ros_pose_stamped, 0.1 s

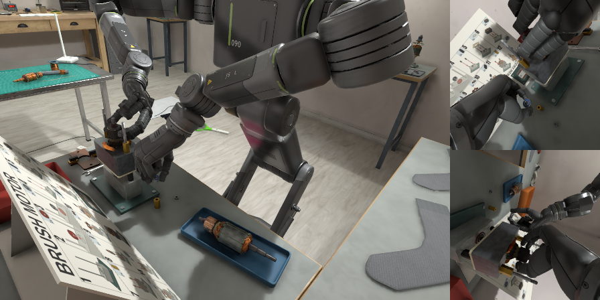R 442 -71 993, 89 19 -41, -20 98 1, 37, tips 15 20 125, 24 72 125, 6 73 126, -10 41 64, -22 39 59. L 424 47 912, 0 0 -100, -90 43 0, 7, tips 16 -32 124, 16 -62 125, 7 -45 63, -10 -43 56, -22 -42 51. Base. Camera 694 490 1303, -64 -56 -52, -69 72 6
right_pose: {position: {x: 0.4416, y: -0.0705, z: 0.9925}, orientation: {x: -0.084, y: 0.836, z: 0.058, w: 0.539}}
right_gripper: {position: 0.0375}
right_thumb: {thumb_x: 0.0148, thumb_y: 0.0201, thumb_z: 0.1245}
right_index: {index_x: 0.0239, index_y: 0.0725, index_z: 0.1252}
right_middle: {middle_x: 0.0058, middle_y: 0.0726, middle_z: 0.1255}
right_ring: {ring_x: -0.0100, ring_y: 0.0410, ring_z: 0.0645}
right_little: {little_x: -0.0217, little_y: 0.0394, little_z: 0.0585}
left_pose: {position: {x: 0.4242, y: 0.0466, z: 0.9125}, orientation: {x: 0.534, y: -0.846, z: -0.001, w: 0.001}}
left_gripper: {position: 0.0072}
left_thumb: {thumb_x: 0.0156, thumb_y: -0.0317, thumb_z: 0.1243}
left_index: {index_x: 0.0156, index_y: -0.0623, index_z: 0.1253}
left_middle: {middle_x: 0.0067, middle_y: -0.0455, middle_z: 0.0625}
left_ring: {ring_x: -0.0101, ring_y: -0.0426, ring_z: 0.0557}
left_little: {little_x: -0.0218, little_y: -0.0417, little_z: 0.0507}
base: {forward: 0.0000, left: 0.0000, turn_left: 0.000}

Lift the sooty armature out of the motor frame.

right_pose: {position: {x: 0.4427, y: -0.0704, z: 0.9933}, orientation: {x: -0.091, y: 0.887, z: 0.047, w: 0.450}}
right_gripper: {position: 0.0377}
right_thumb: {thumb_x: 0.0149, thumb_y: 0.0197, thumb_z: 0.1245}
right_index: {index_x: 0.0238, index_y: 0.0726, index_z: 0.1252}
right_middle: {middle_x: 0.0058, middle_y: 0.0727, middle_z: 0.1255}
right_ring: {ring_x: -0.0100, ring_y: 0.0411, ring_z: 0.0653}
right_little: {little_x: -0.0214, little_y: 0.0394, little_z: 0.0587}
left_pose: {position: {x: 0.4246, y: 0.0451, z: 0.8744}, orientation: {x: 0.533, y: -0.846, z: 0.000, w: 0.000}}
left_gripper: {position: 0.0000}
left_thumb: {thumb_x: 0.0174, thumb_y: -0.0492, thumb_z: 0.1184}
left_index: {index_x: 0.0182, index_y: -0.0449, index_z: 0.1191}
left_middle: {middle_x: 0.0067, middle_y: -0.0456, middle_z: 0.0626}
left_ring: {ring_x: -0.0102, ring_y: -0.0429, ring_z: 0.0554}
left_little: {little_x: -0.0213, little_y: -0.0413, little_z: 0.0511}
base: {forward: 0.0001, left: 0.0001, turn_left: 0.000}
